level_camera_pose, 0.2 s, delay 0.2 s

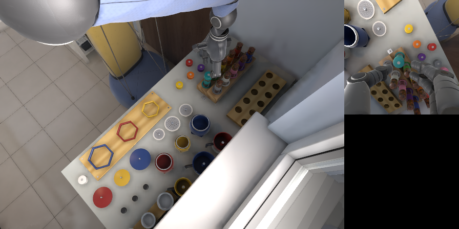R 128 714 473, 0 100 0, -16 0 99, 43, tips 0 -34 176, 15 32 177, -15 32 178. Base. Camera 1655, -4 94 35, 100 4 0
R532679368500600500484500599043t500500500i500500500m500500500 B500500500

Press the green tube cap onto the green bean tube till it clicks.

R539679389500600499504501600044t500500501i500500501m500501500
